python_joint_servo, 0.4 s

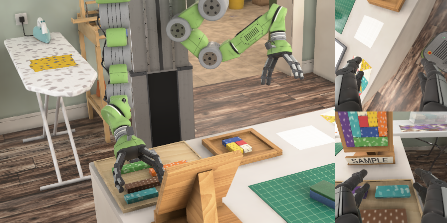R joints 9 23 17 67 36 -59 84, 795 -247 71, 86 13 -50, 15 -99 0, 106, tips 18 -61 147, 18 61 147, -18 61 147, -18 -61 147. L joints 65 -56 91 94 104 -162 60, 302 398 130, 47 -9 -88, -74 -59 -33, 126, tips 18 74 147, 18 -74 147, -18 -74 147, -18 74 147. Torso joints 712. Base. Camera 2163 -430 857, -90 18 -39, 22 97 -6
right.servo_j([0.162, 0.406, 0.301, 1.172, 0.629, -1.031, 1.458])
right.gripper.move(0.106)
right.move_thumb(0.018, -0.061, 0.147)
right.move_index(0.018, 0.061, 0.147)
right.move_middle(-0.018, 0.061, 0.147)
right.move_ring(-0.018, -0.061, 0.147)
left.servo_j([1.141, -0.985, 1.590, 1.646, 1.820, -2.833, 1.045])
left.gripper.move(0.126)
left.move_thumb(0.018, 0.074, 0.147)
left.move_index(0.018, -0.074, 0.147)
left.move_middle(-0.018, -0.074, 0.147)
left.move_ring(-0.018, 0.074, 0.147)
torso.move(0.712)
base.move(0.000, 0.000, 0.000)

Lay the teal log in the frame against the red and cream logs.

right.servo_j([0.172, 0.414, 0.264, 1.136, 0.655, -0.969, 1.380])
right.move_ring(-0.018, -0.062, 0.146)
